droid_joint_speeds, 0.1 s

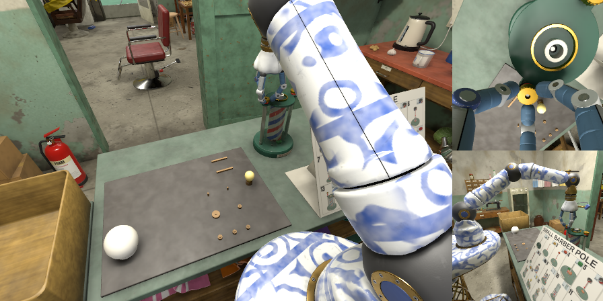R joints 6 52 -45 67 35 75 141, 564 -282 229, -1 0 -100, -99 16 1, 24, tips 0 -20 146, 16 10 146, -17 10 146. Torso joints 592. Base. Camera 103 212 589, 61 -44 -66, -59 -80 -1

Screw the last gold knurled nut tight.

[0.26, -0.07, 0.47, -0.09, -0.36, -0.05, -2.01, 0.82, 0.000, 0.000, 0.000, 0.000, 0.000, 0.000, 0.000, 0.000, 0.000, -0.001, 0.000, 0.000, 0.00]
